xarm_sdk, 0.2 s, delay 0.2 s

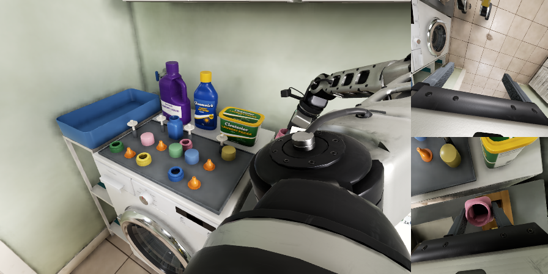R 92 -710 120, 33 -2 -94, -6 -100 0, 53. L 379 140 451, 0 0 -100, 0 100 0, 110. Base. Head -63 34. Camera 80 -79 514, 37 -74 -56, -89 -45 0
right.set_servo_cartesian([92.3, -709.8, 119.8, -179.8, -19.2, -3.6])
right.set_gripper_position(410)
left.set_servo_cartesian([378.8, 139.9, 450.9, -180.0, 0.1, -180.0])
left.set_gripper_position(850)
base.move(0.0, 0.0, 0.0)
head.move(-63.1, 34.4)

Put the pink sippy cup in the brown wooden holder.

right.set_servo_cartesian([74.5, -736.9, 118.1, -180.3, -19.5, -3.4])
right.set_gripper_position(310)
base.move(0.1, 0.0, 0.0)
